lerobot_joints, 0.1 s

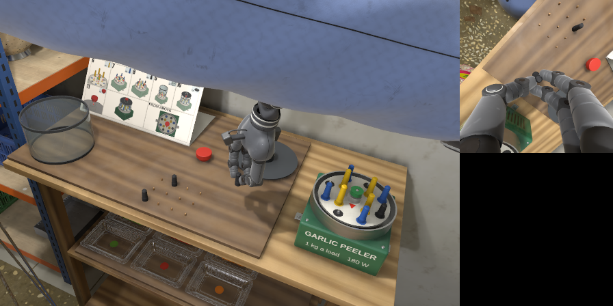R joints 80 54 -105 111 -61 -7 79, 638 -265 139, -1 20 -98, 42 89 18, 0, tips 0 -10 174, 15 14 178, -15 -3 172. Torso joints 913. Camera 114 -702 752, 57 53 -63, 72 -69 7
{"j1.pos": 79.5, "j2.pos": 54.0, "j3.pos": -105.3, "j4.pos": 111.4, "j5.pos": -60.7, "j6.pos": -7.5, "j7.pos": 78.6, "grip.pos": 0, "thumb_x.pos": 0.0, "thumb_y.pos": -10.2, "thumb_z.pos": 173.8, "index_x.pos": 15.2, "index_y.pos": 14.4, "index_z.pos": 177.6, "middle_x.pos": -15.2, "middle_y.pos": -2.7, "middle_z.pos": 171.9, "t1.pos": 913.2}

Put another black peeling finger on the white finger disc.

{"j1.pos": 81.6, "j2.pos": 54.4, "j3.pos": -104.5, "j4.pos": 106.6, "j5.pos": -63.0, "j6.pos": -3.4, "j7.pos": 71.7, "grip.pos": 0, "thumb_x.pos": 0.0, "thumb_y.pos": 23.1, "thumb_z.pos": 151.7, "index_x.pos": 15.2, "index_y.pos": -21.6, "index_z.pos": 157.6, "middle_x.pos": -15.2, "middle_y.pos": -20.3, "middle_z.pos": 160.6, "t1.pos": 913.2}
